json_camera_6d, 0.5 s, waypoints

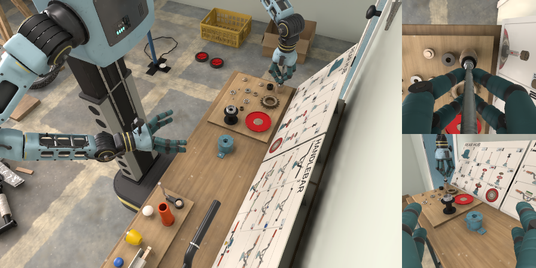R -82 -9 933, 92 -22 31, 37 73 -57, 112, tips 19 -66 131, 19 66 131, -19 66 131, -19 -66 131. L 313 -224 1145, 7 60 79, 88 34 -33, 4, tips 19 10 131, 19 -10 132, -19 -6 130, -19 6 130. Base. Camera 905, -7 -60 -80
{"right": {"position": [-0.082, -0.009, 0.933], "rotation": [0.101, -0.645, -0.757, 0.370, 0.731, -0.573], "gripper": 0.112, "thumb": [0.019, -0.066, 0.131], "index": [0.019, 0.066, 0.131], "middle": [-0.019, 0.066, 0.131], "ring": [-0.019, -0.066, 0.131]}, "left": {"position": [0.313, -0.224, 1.145], "rotation": [0.475, -0.719, 0.508, 0.877, 0.344, -0.335], "gripper": 0.004, "thumb": [0.019, 0.010, 0.131], "index": [0.019, -0.010, 0.132], "middle": [-0.019, -0.006, 0.130], "ring": [-0.019, 0.006, 0.130]}, "base": [0.000, 0.000, 0.000]}

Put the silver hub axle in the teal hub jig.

{"right": {"position": [-0.082, -0.010, 0.933], "rotation": [0.100, -0.645, -0.758, 0.370, 0.731, -0.573], "gripper": 0.112, "thumb": [0.019, -0.066, 0.131], "index": [0.019, 0.066, 0.131], "middle": [-0.019, 0.066, 0.131], "ring": [-0.019, -0.066, 0.131]}, "left": {"position": [0.257, -0.200, 1.078], "rotation": [0.475, -0.719, 0.507, 0.877, 0.344, -0.334], "gripper": 0.000, "thumb": [0.019, 0.000, 0.127], "index": [0.019, 0.004, 0.125], "middle": [-0.019, 0.004, 0.126], "ring": [-0.019, -0.004, 0.126]}, "base": [0.000, 0.000, 0.000]}
